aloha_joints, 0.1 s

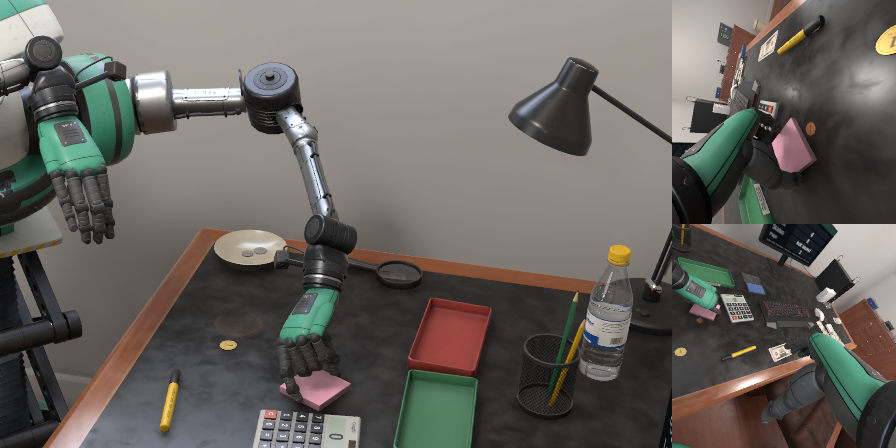R joints 130 19 -77 107 -101 102 -95, 469 45 274, 0 0 -100, 100 0 0, 96, tips 15 -12 123, 21 106 124, 4 106 125, -13 107 122, -28 104 102. L joints -55 119 54 84 133 -34 -83, 657 309 15, 40 12 -91, -30 95 -1, 47, tips 15 -5 124, 14 -90 125, 6 -45 63, -11 -43 56, -22 -42 51. Torso joints 119. Camera 1802 -448 986, -73 50 -46, 55 84 4
[-0.958, 2.082, 0.943, 1.473, 2.315, -0.585, -1.440, 0.49, 0.015, -0.005, 0.124, 0.014, -0.090, 0.125, 0.006, -0.045, 0.063, -0.011, -0.043, 0.056, -0.022, -0.042, 0.051, 2.274, 0.328, -1.337, 1.860, -1.757, 1.780, -1.658, 1.00, 0.015, -0.012, 0.123, 0.021, 0.106, 0.124, 0.004, 0.106, 0.125, -0.013, 0.107, 0.122, -0.028, 0.104, 0.102, 0.119]

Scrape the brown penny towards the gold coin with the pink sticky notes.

[-0.957, 2.081, 0.941, 1.476, 2.313, -0.582, -1.438, 0.33, 0.016, -0.029, 0.122, 0.017, -0.066, 0.124, 0.006, -0.044, 0.063, -0.011, -0.043, 0.055, -0.022, -0.042, 0.051, 2.273, 0.329, -1.337, 1.860, -1.757, 1.779, -1.658, 1.00, 0.015, -0.012, 0.123, 0.021, 0.106, 0.124, 0.004, 0.106, 0.125, -0.013, 0.107, 0.122, -0.028, 0.104, 0.102, 0.119]
